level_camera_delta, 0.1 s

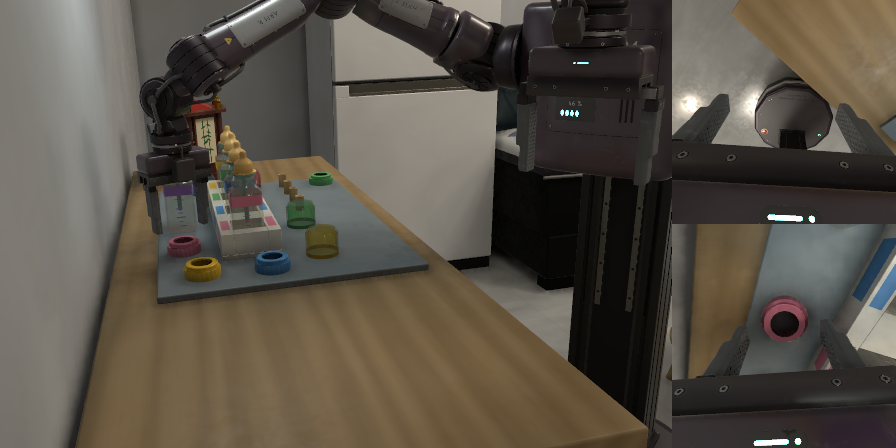R -276 317 1053, 0 100 0, 79 0 62, 73. L 254 154 669, 0 100 0, -77 0 63, 110. Base. Camera 384, -1 30 95, 100 3 0

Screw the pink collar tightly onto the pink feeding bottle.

R501502500 L500500500 B500500500
